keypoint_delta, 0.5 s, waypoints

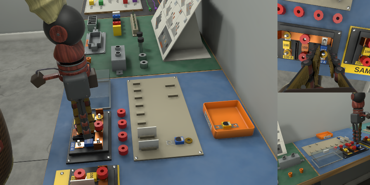R -156 508 572, 1 100 0, 27 0 -96, 18. Camera 583, -2 57 82, 100 4 0

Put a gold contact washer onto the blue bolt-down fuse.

R477520499498500495496500503
